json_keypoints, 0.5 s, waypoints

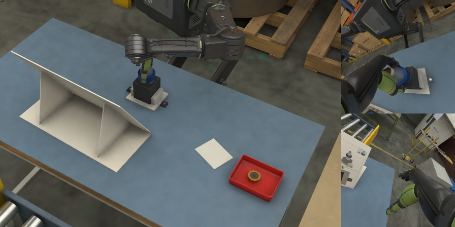R 581 -179 1192, 0 0 -100, 100 0 0, 96, tips 15 -12 123, 21 106 124, 4 106 125, -13 107 122, -28 104 102. L 391 239 977, 2 -1 -100, 78 62 1, 51, tips 15 -13 125, 24 -80 125, 7 -79 126, -10 -43 56, -22 -42 51. Base. Camera 1202 1122 2069, -50 -46 -73, -70 71 2
{"right": {"points": [581.3, -179.0, 1311.5, 523.0, -179.0, 1191.6, 639.0, -179.2, 1191.4], "thumb": [14.9, -12.0, 123.1], "index": [21.1, 105.6, 124.2], "middle": [3.9, 106.3, 125.3], "ring": [-12.5, 106.7, 121.6], "little": [-28.1, 104.3, 102.2]}, "left": {"points": [389.2, 239.7, 1096.8, 418.8, 260.5, 977.1, 363.3, 216.6, 976.6], "thumb": [15.1, -13.5, 124.6], "index": [24.0, -80.0, 125.3], "middle": [6.6, -78.5, 125.5], "ring": [-10.2, -42.8, 55.9], "little": [-22.0, -42.0, 50.9]}, "base": [0.0, 0.0, 0.000]}

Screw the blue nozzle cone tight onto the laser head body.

{"right": {"points": [581.3, -179.3, 1311.6, 523.0, -179.2, 1191.7, 639.0, -179.4, 1191.5]}, "left": {"points": [390.1, 238.4, 1097.0, 416.4, 246.5, 977.0, 364.1, 229.5, 977.0], "thumb": [15.7, -25.1, 123.5], "index": [23.0, -73.0, 124.3], "middle": [6.5, -70.6, 124.1], "ring": [-9.7, -41.5, 57.4], "little": [-21.6, -42.0, 50.9]}, "base": [-0.1, -0.1, 0.000]}
